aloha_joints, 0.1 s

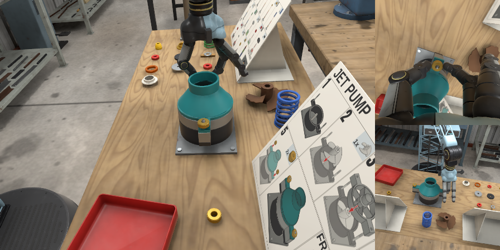R joints 18 54 37 77 -34 60 16, 862 35 122, 0 0 -100, 99 13 0, 26, tips 0 -26 176, 30 110 169, 0 23 177, -30 107 170. Torso joints 472. Base. Camera 775 -712 536, 2 78 -62, 99 -10 -9
[0.321, 0.943, 0.637, 1.339, -0.588, 1.054, 0.282, 0.17, 0.000, -0.026, 0.176, 0.030, 0.110, 0.169, 0.000, 0.023, 0.177, -0.030, 0.107, 0.170, 0.472, 0.000, 0.000, 0.000]

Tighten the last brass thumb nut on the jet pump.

[0.366, 0.972, 0.728, 1.342, -0.674, 1.083, -0.070, 0.17, 0.000, -0.027, 0.176, 0.030, 0.110, 0.170, 0.000, 0.023, 0.178, -0.030, 0.107, 0.170, 0.471, 0.000, 0.000, 0.000]
